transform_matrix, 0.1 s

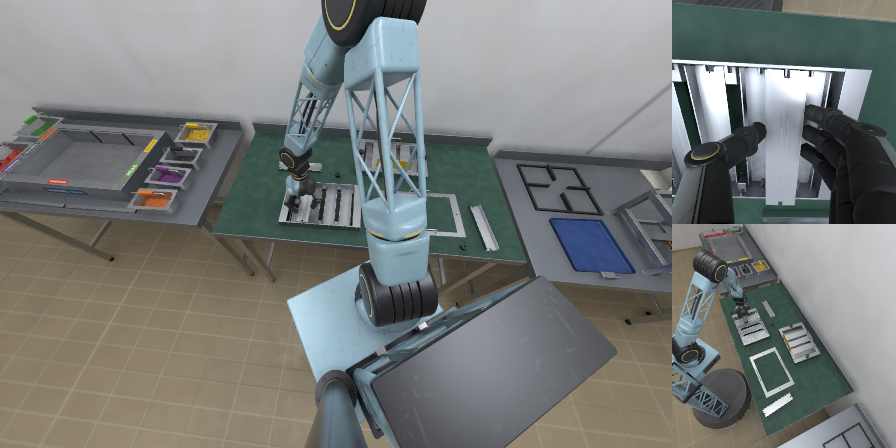R 569 43 51, -1 2 -100, 52 85 1, 45, tips 0 -35 176, 30 34 178, 0 33 178, -30 34 178. Base. Camera 0 174 836, 46 -23 -86, -44 -90 0
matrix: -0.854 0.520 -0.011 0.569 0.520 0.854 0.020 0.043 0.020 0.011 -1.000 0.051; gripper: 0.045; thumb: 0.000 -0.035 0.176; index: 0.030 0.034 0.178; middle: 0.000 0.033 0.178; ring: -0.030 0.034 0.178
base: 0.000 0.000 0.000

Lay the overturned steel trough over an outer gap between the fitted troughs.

matrix: -0.855 0.519 -0.002 0.569 0.519 0.855 0.005 0.042 0.004 0.003 -1.000 0.041; gripper: 0.030; thumb: 0.000 -0.025 0.174; index: 0.030 0.028 0.177; middle: 0.000 0.027 0.177; ring: -0.030 0.030 0.177
